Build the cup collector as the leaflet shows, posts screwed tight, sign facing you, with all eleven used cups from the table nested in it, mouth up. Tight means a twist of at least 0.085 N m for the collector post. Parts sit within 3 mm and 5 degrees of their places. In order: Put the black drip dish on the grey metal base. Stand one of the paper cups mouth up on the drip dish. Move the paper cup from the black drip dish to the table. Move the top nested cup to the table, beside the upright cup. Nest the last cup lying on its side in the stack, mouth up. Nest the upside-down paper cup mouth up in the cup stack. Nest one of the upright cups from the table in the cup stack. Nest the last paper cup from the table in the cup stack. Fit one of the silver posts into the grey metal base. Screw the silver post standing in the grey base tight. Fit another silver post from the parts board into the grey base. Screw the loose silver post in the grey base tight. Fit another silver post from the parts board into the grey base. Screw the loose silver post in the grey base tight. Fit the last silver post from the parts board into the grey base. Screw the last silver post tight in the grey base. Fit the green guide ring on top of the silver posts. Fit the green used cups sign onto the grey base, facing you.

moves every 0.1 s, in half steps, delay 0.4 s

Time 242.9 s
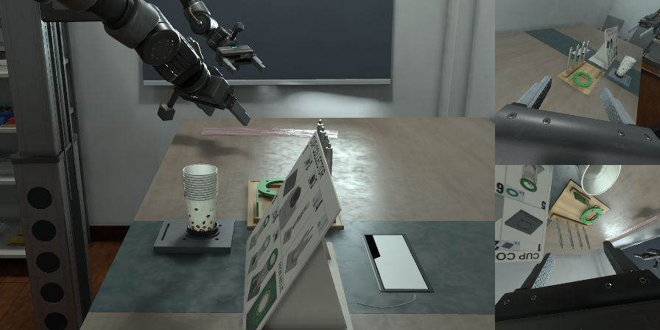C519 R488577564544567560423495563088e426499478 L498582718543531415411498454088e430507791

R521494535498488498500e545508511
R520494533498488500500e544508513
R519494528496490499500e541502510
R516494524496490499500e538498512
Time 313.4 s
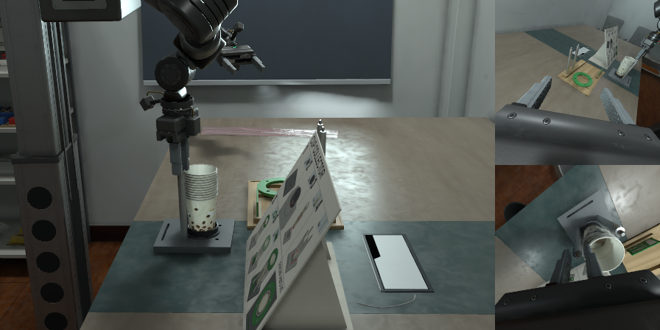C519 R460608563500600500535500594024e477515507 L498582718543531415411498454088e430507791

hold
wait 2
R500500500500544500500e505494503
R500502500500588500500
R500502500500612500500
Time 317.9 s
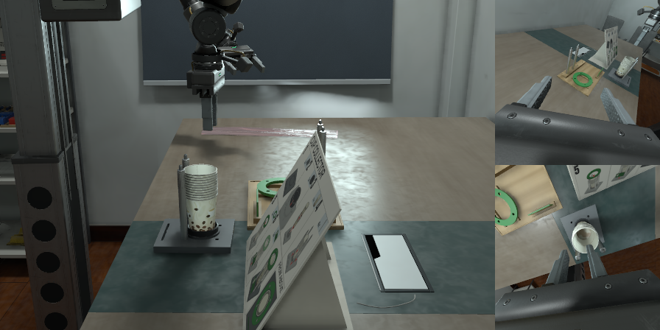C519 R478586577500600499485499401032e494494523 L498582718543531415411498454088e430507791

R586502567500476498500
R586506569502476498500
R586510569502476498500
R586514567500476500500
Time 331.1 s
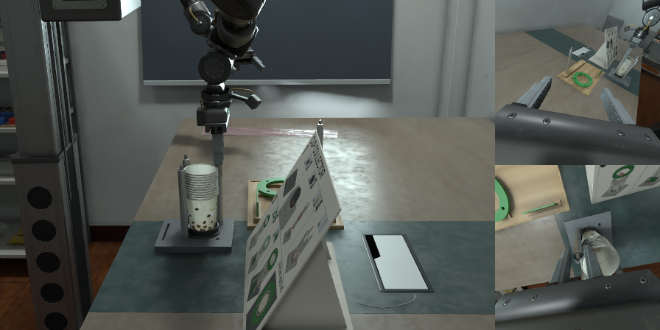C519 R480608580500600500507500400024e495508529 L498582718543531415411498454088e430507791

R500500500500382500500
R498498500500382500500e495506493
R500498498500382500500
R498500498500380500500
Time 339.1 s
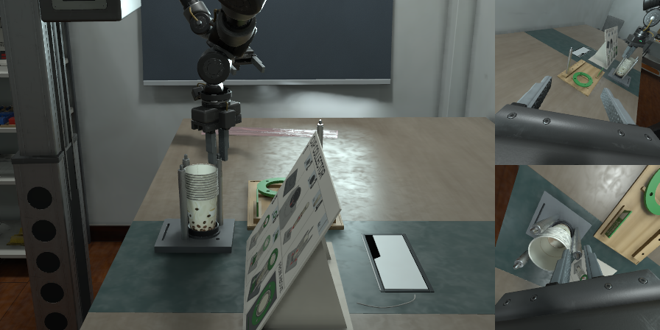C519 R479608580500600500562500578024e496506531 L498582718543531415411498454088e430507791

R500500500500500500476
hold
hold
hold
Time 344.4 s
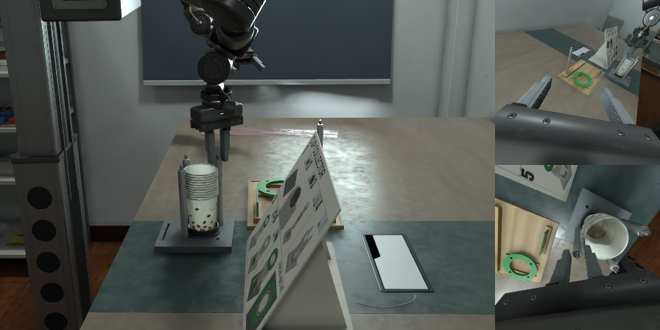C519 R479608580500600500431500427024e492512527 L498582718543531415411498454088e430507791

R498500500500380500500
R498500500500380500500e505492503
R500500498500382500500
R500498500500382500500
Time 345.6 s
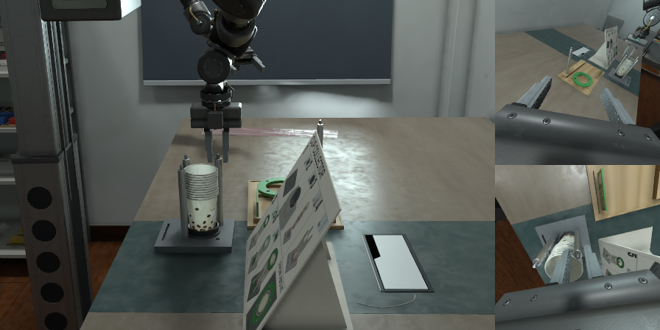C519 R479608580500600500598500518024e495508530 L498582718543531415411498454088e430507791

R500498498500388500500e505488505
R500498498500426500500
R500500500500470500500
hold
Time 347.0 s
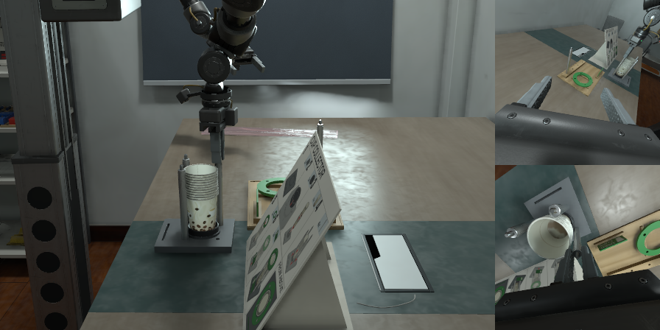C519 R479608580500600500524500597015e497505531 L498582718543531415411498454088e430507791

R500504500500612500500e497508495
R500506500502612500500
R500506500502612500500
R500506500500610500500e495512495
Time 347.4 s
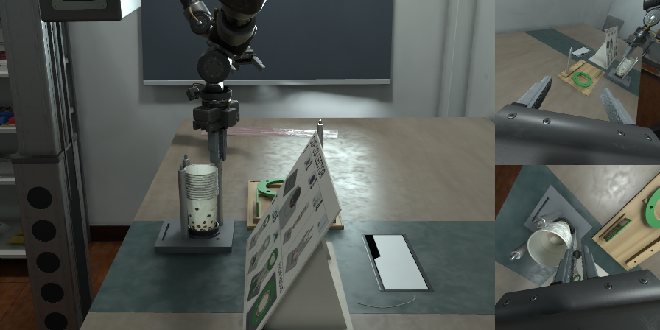C519 R479608580501600500572500569015e496507530 L498582718543531415411498454088e430507791

R500508500500610500500
R500508500500612500500
R500508500500612500500e496510497
R498508500500612500500e496510497
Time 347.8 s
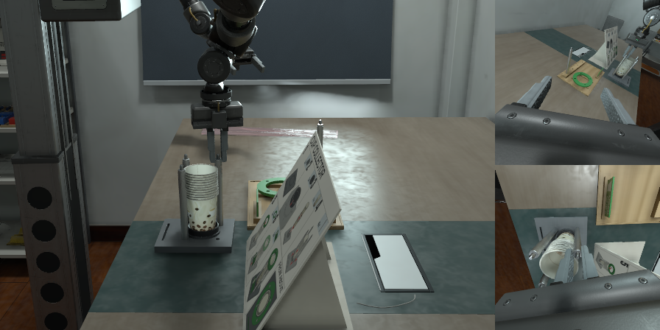C519 R479608580500600500600500508015e495508529 L498582718543531415411498454088e430507791

R500508500500610500500e495512495
R500508500502612500500e493510494
R500508500502612500500e493510494
R498508500500610500500
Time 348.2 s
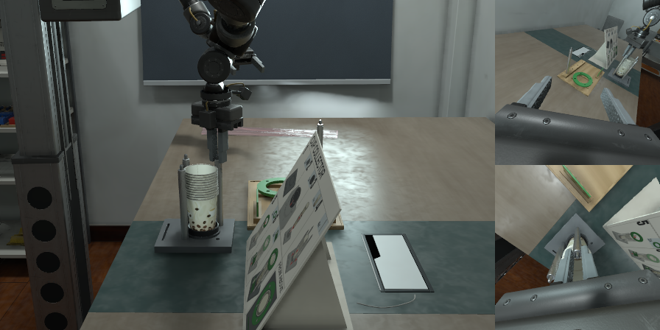C519 R479608580500600499577500436015e494509529 L498582718543531415411498454088e430507791

R498508500500612500500
R500508500500612500500
R500506500500614500500
R500506500500612500500
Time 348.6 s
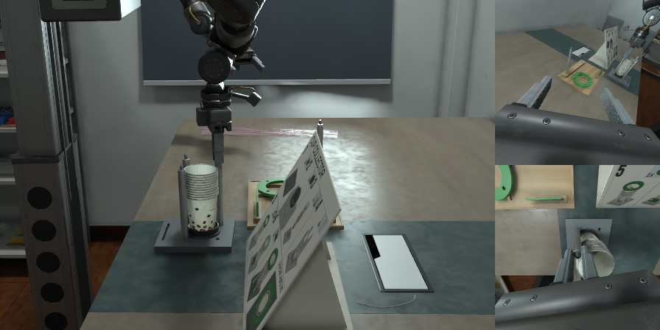C519 R479608580500600500501500400015e494511528 L498582718543531415411498454088e430507791

R498504500500612500500e495510497
R500504500500604500500
R500504500500570500500
hold
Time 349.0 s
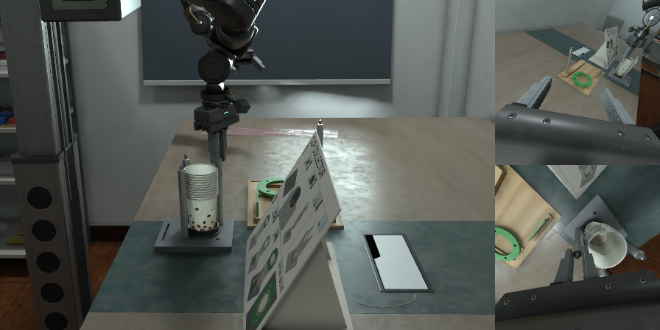C519 R479608580500600500438500421015e492513527 L498582718543531415411498454088e430507791

hold
hold
R500504500502502500517
hold
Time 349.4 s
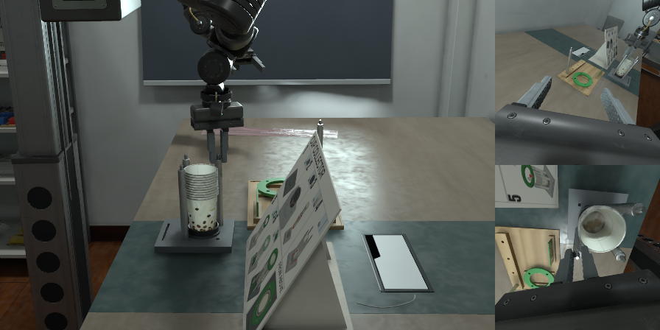C519 R479608580500600500403500476015e491514526 L498582718543531415411498454088e430507791

hold
hold
hold
hold
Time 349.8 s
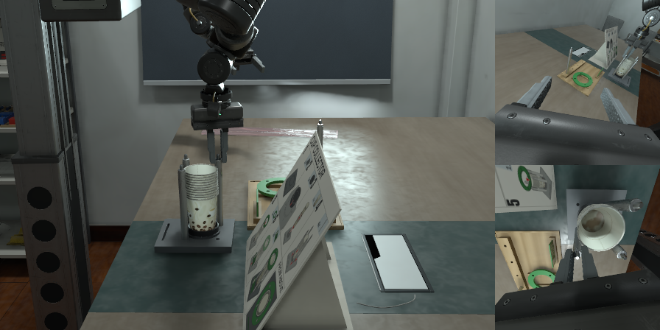C519 R479608580500600500402500479017e491514526 L498582718543531415411498454088e430507791

R498494500
R498484500
R500472500
R502462500e515464507
R500460500e514464509
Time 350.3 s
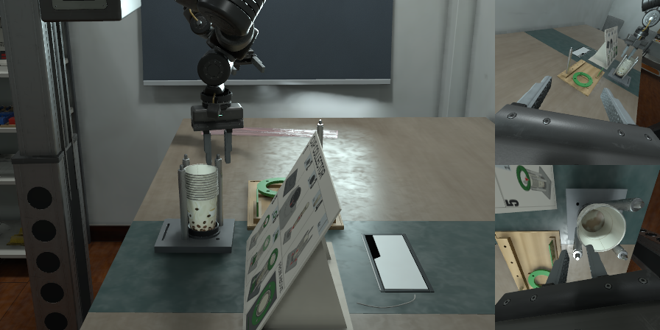C519 R479609581500600500402500480032e491515525 L498582718543531415411498454088e430507791

R500466500e510472502
R500478500e504486503
R500490498
hold
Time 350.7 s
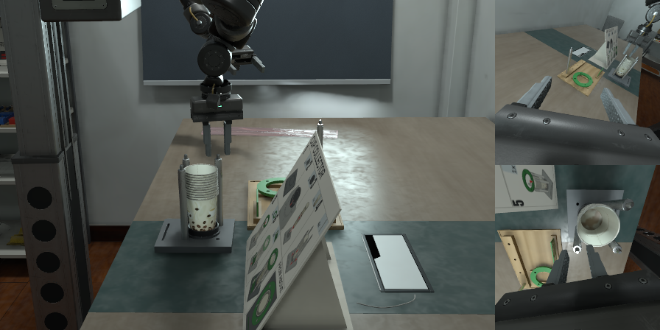C519 R479602580500600501402500480032e493509526 L498582718543531415411498454088e430507791

hold
R500500500
hold
R500498502 L500504500
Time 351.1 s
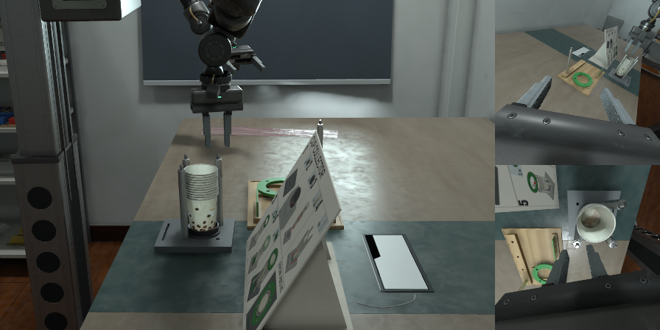C519 R479599580500600501402500480032e494507526 L498582718543531415411498454088e430507791

Re505502503 L500512500e500512500
R500498500e507504504 L500522500e500522500
Re508506502 L500528500e498530502
Re508506502 L500532500e498534500
Re507508504 L498538500e500538500
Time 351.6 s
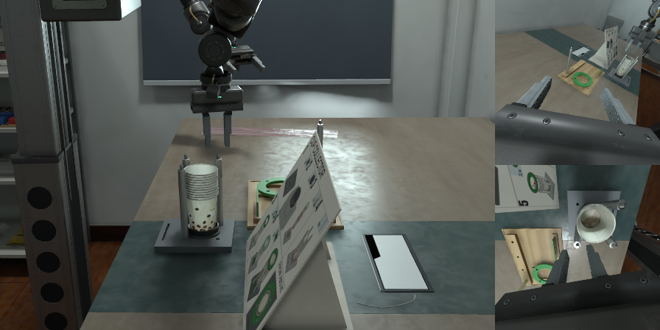C519 R479599580500600500402500480032e494507526 L498582718543531415411498454088e430507791

Re507508504 L498540500e500540500
Re507508504 L500540500e500540500
R500500500e505506503 L500536500e500538500
Re504506503 L500532500e500532500
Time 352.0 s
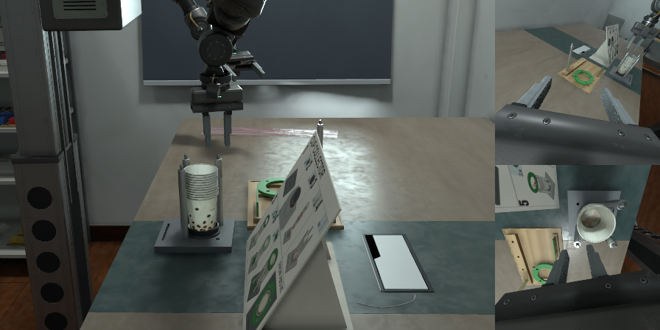C519 R479599580500600500402500480032e495508526 L498589718543531415411498454088e430515791

L500524500e498524500
R500502500 L500516500e498516500
hold
hold
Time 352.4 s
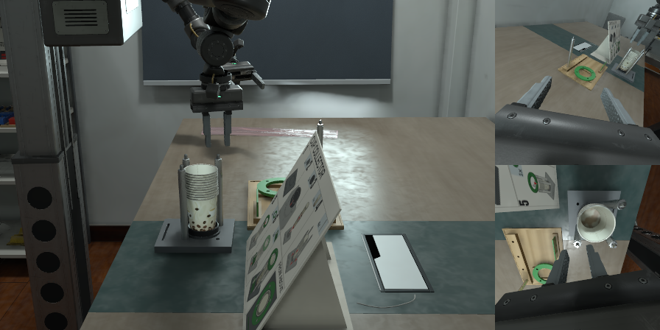C519 R479599581500600500402500480032e497510526 L498597718543531415411498454088e430522791

hold
hold
R502500502500498500500
R507500507500494500500e507486514
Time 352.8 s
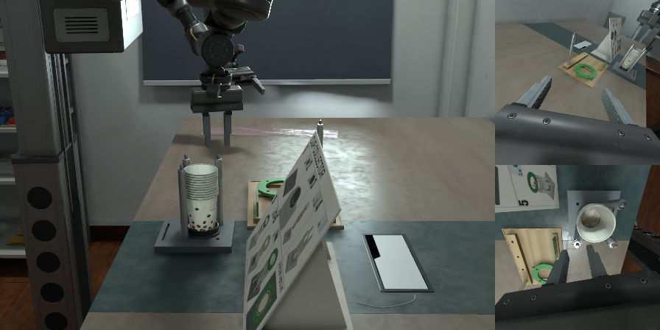C519 R479599581500600500402500480032e497510526 L498599718543531415411498454088e430524791

R519500518500488500500e511486525
R530500531500482500500
R544500544500474500500 L500500500
R552500554500468500500
R559500559500464500500
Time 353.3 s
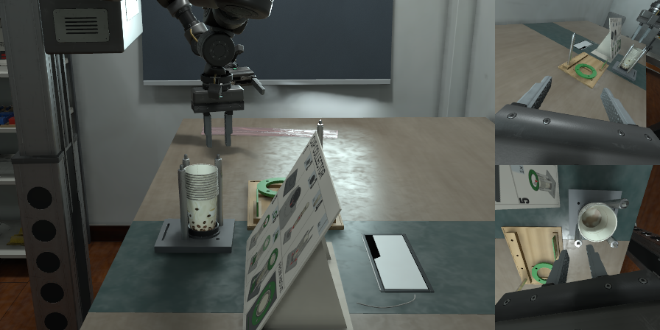C519 R481599582500600500403500476032e498508529 L498599718543531415411498454088e430524791

R561500561500464500500
R561500561500462500500
R559500561500462498500
R561500561500462498500
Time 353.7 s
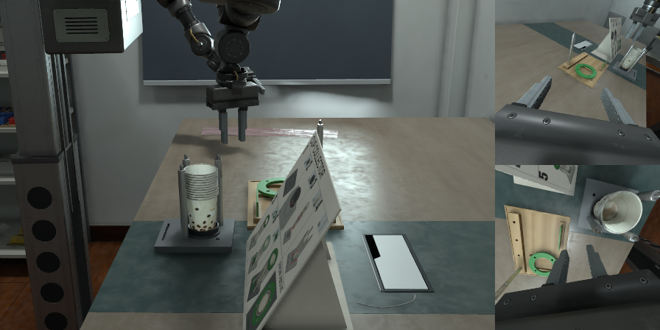C519 R491599592500600500410500456032e502508537 L498599718543531415411498454088e430524791

R561500559500464498500
R561500559500464500500
R559500559500464500500e510488563
R559502561500464498500e508488569
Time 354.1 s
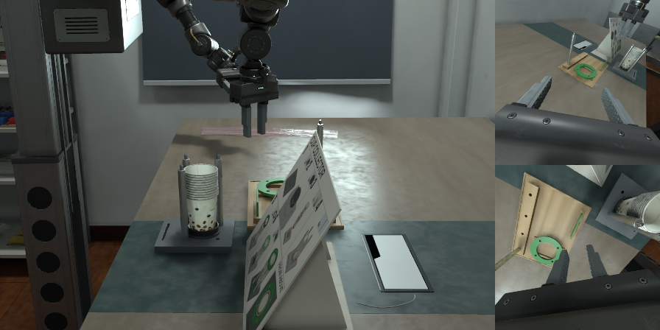C519 R503599605500600500425500434032e506507549 L498599718543531415411498454088e430524791

R561500561500462498500
R561500561500462498500
R561500559500464498500
R559502559500464498500
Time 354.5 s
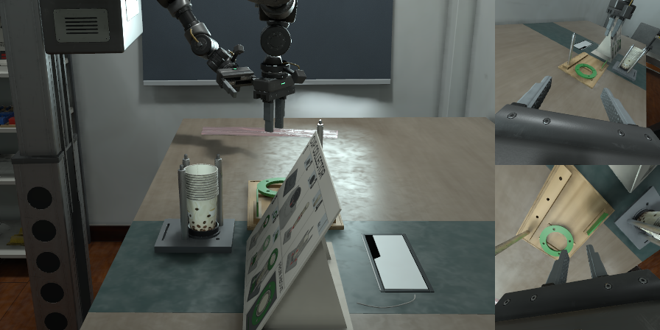C519 R516599617499600500444499417032e508505563 L498599718543531415411498454088e430524791

R561502561500462500500
R561502561500462500500
R559502561500464498500
R552502554500468498500
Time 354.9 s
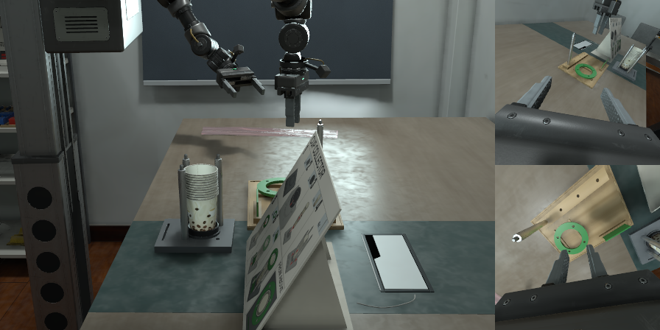C519 R526599628500600500465499406032e508504574 L498599718543531415411498454088e430524791

R546502546500472498500
R534500532500480500500
R522500521500486498500
R512500511
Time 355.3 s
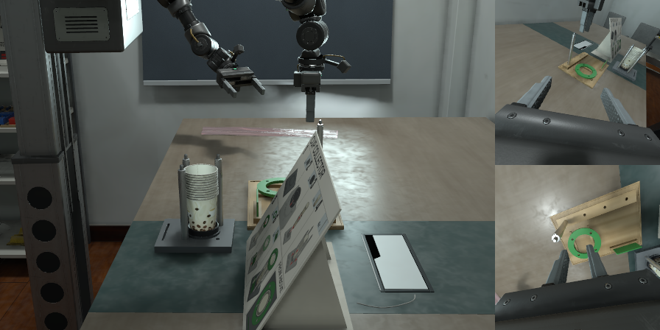C519 R540600642499600499493499400032e504505598 L498600718543531415411498454088e430524791

R504500503
hold
hold
hold
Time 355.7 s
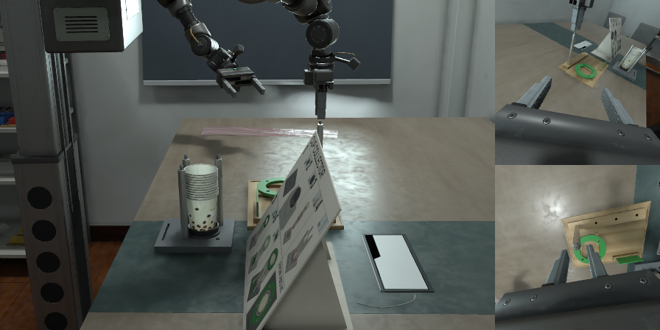C519 R545600647500600500504500400032e500508609 L498599719543531415411498454088e430524791

R500504500
R500508500
R498518500
R498524498
R498528498
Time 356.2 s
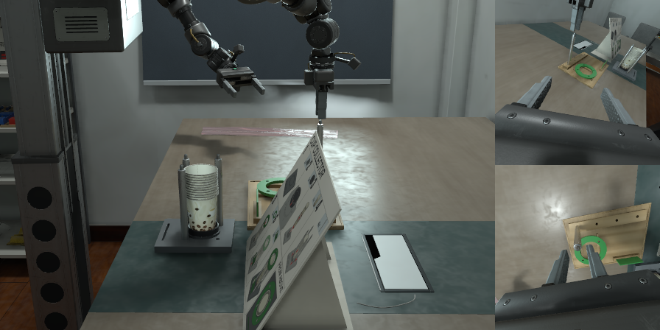C519 R545600647500600500503500400032e500508609 L498599718543531415411498454088e430524791

R500526500
R500520500
R500512500
R502506498500500500500
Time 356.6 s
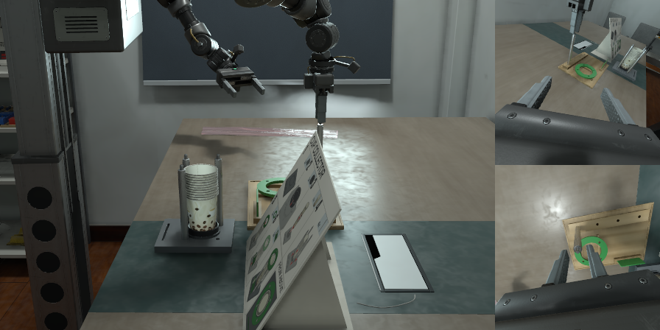C519 R545604647500600500503500400032e499511610 L498599718543531415411498454088e430524791

hold
hold
R498498500500500500468
hold
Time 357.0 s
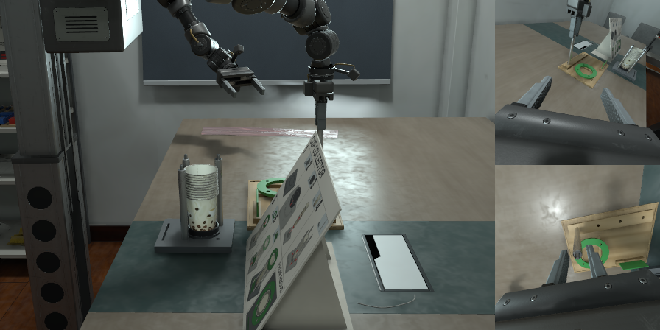C519 R545607647500600500503500400032e498514612 L498599718543531415411498454088e430524791

hold
hold
hold
hold
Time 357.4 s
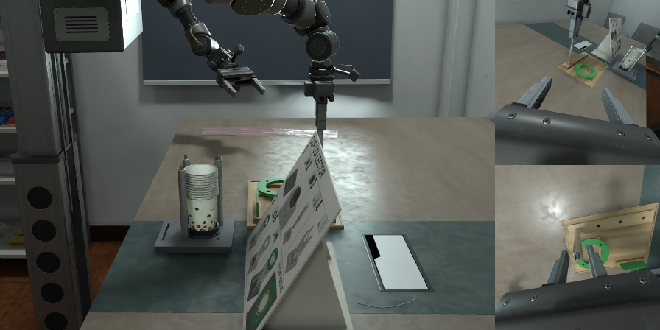C519 R545608647500600500504500400032e498514612 L498599718543531415411498454088e430524791

hold
hold
hold
hold
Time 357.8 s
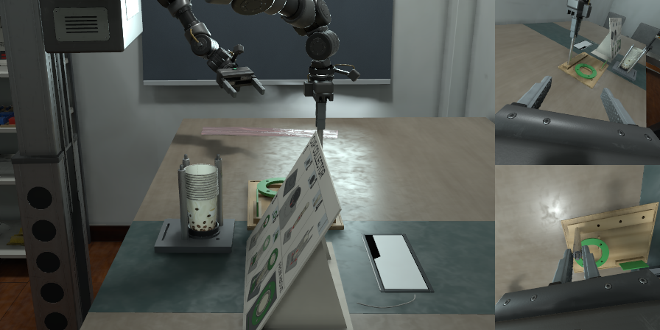C519 R545607647500600500503500400016e498514612 L498599718543531415411498454088e430524791

R500494500
R500488500
R500474498
R500464498
R500456498
R498460502
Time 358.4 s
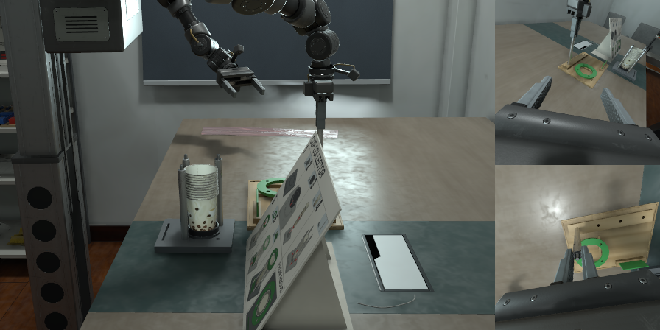C519 R545606647500600500503500400015e499513611 L498599718543531415411498454088e430524791

R500468500
R500480500
R500490498
hold
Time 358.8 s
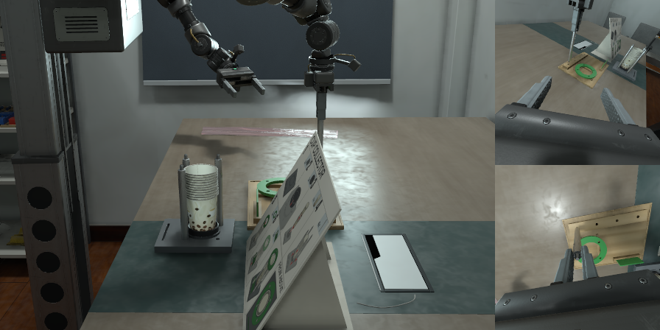C519 R545600647500600500503500400015e500509609 L498599718543531415411498454088e430524791

hold
hold
hold
R492500490500496500500
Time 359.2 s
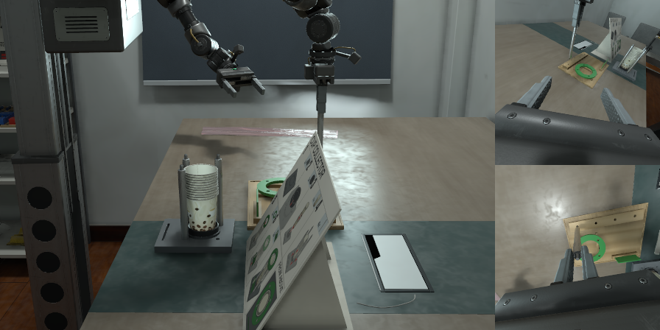C519 R545596647500600500503500400015e501505608 L498599718543531415411498454088e430524791

R484498478500492500500
R472494458500486500500
R461492439502480500500
R449492422502474502500
R442492413500470502500e519462386
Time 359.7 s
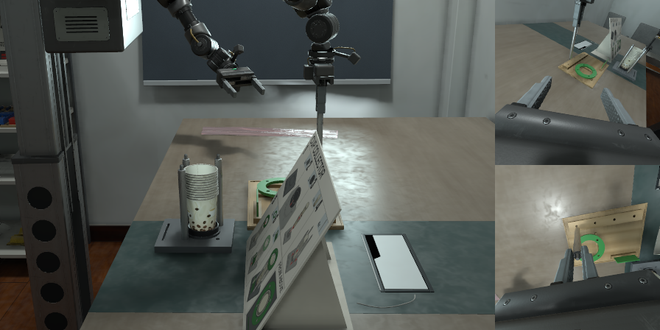C519 R544596645500600499505499400015e501505607 L498600719543531415411498454088e430524791

R437490410500468502500e509464394
R437490410500468502500e503470396
R437492410500466502500e496474397
R437494408500466502500e491474402
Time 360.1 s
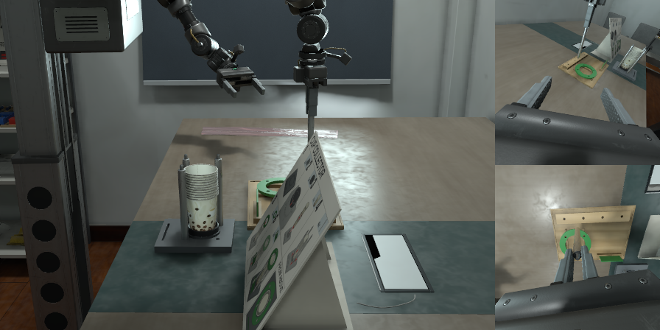C519 R534595630500600500523500403015e508497583 L498599718543531415411498454088e430524791

R438498406500468502500
R437498408500468502500
R437502408500468502500
R439504410500468500500
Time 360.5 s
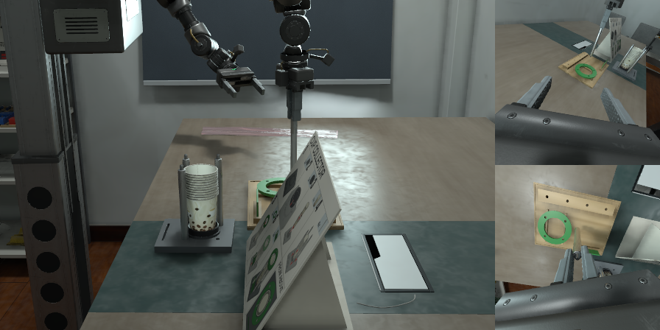C519 R522593612500600500545500411015e507492562 L498600718543531415411498454088e430524791

R439506408500468500500
R437508410500468502500
R437510410500468502500e460524408
R437512410498468500500
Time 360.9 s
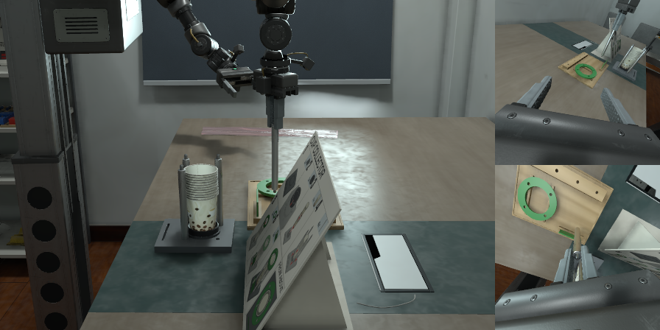C519 R509594593500600500564500423015e503490543 L498599718543531415411498454088e430524791

R434512415500468500500e446534405
R430512424500470502500e444534413
R430512443500472502500e454532436
R436512462498476500500
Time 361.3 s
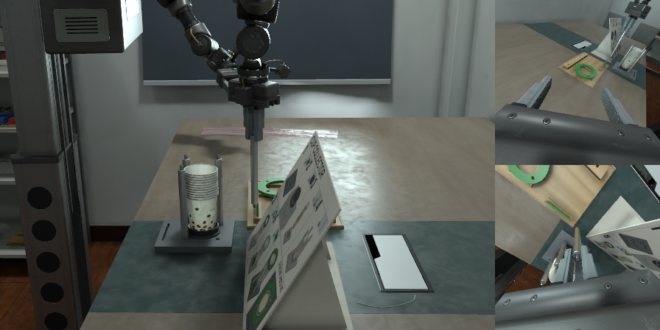C519 R498595577500600500578500437015e498491529 L498599718543531415411498454088e430524791

R448510483500482500500
R466506495500488500500
R482502500500494502500
hold
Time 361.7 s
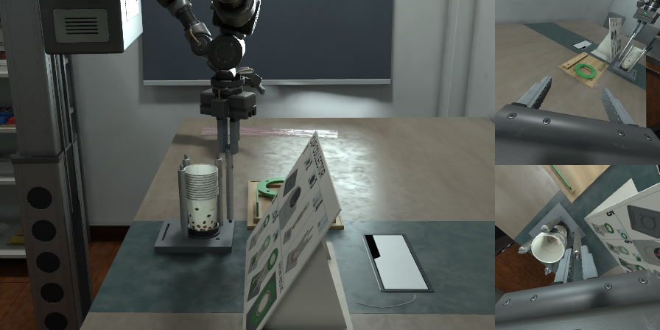C519 R485598563500600500589500455015e487498511 L498599718543531415411498454088e430524791

hold
hold
R502510500
R502520498
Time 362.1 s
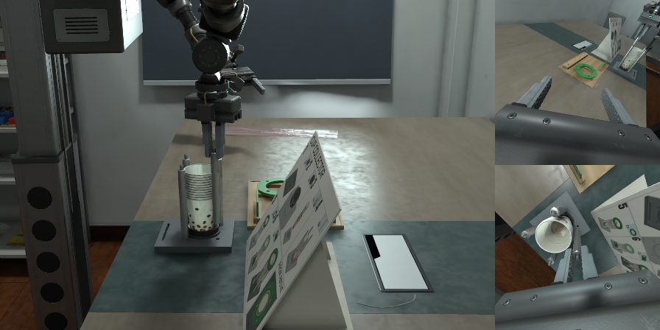C519 R478599562500600500592500462015e485501509 L498599718543531415411498454088e430524791

R502528498
R500530498
R500526500
R500520500
R500512500
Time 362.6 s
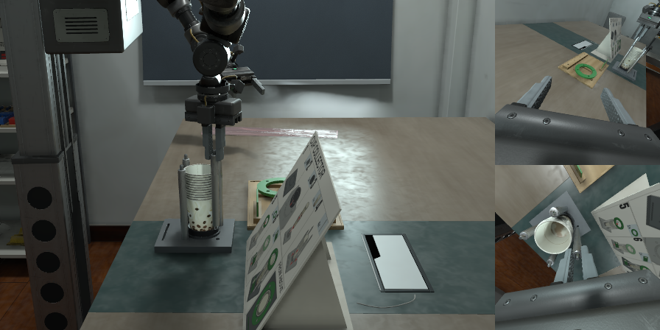C519 R479602562500600500592500462015e485503509 L498599718543531415411498454088e430524791

R498508500
hold
hold
hold
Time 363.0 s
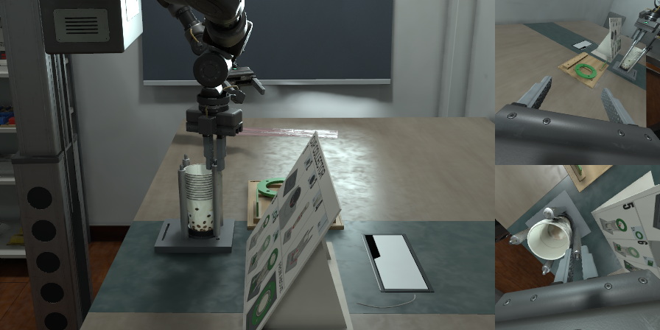C519 R479606562500600500592500462015e485507509 L498599718543531415411498454088e430524791

R500502502
R499506504500506500500
R499504504500542500500
R497504504500582500500
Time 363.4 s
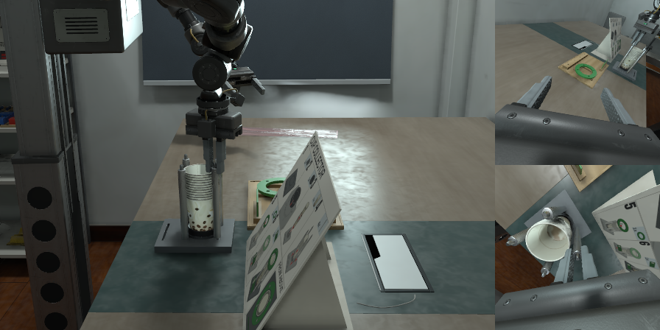C519 R479608562500600500592500462015e485508509 L498599718543531415411498454088e430524791

R497504504500604500500e496516497
R497504504500610500500
R497504504500610500500
R497504504500610500500
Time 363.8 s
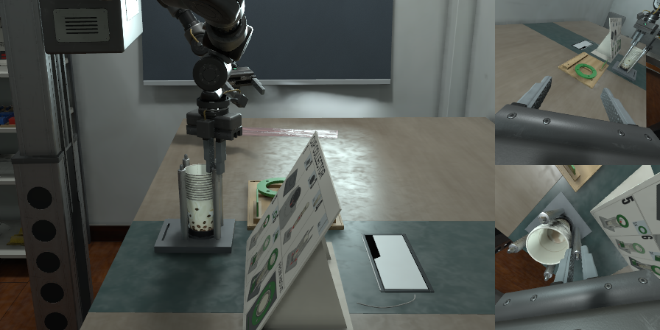C519 R479608562500600500584500445015e485508509 L498599718543531415411498454088e430524791

R497504504500610500500e502502500
R497504504500610500500
R497504504500612500500
R497504504500610500500e502504500
